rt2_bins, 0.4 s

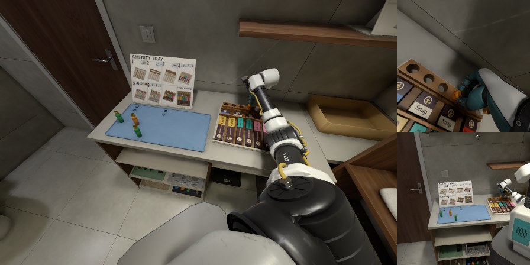R 478 -679 90, -5 5 -100, 69 -72 -7, 11, tips 14 32 125, 22 60 124, 3 57 121, -10 40 66, -22 39 59. Base. Head -32 47. Camera 82 -48 579, 55 -36 -76, -52 -85 2

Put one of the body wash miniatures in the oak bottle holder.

0 128 128 125 128 128 128 255 128 124 129 128 129 129 128 128 128 128 128 128 128 128 128 128 128 128 128 128
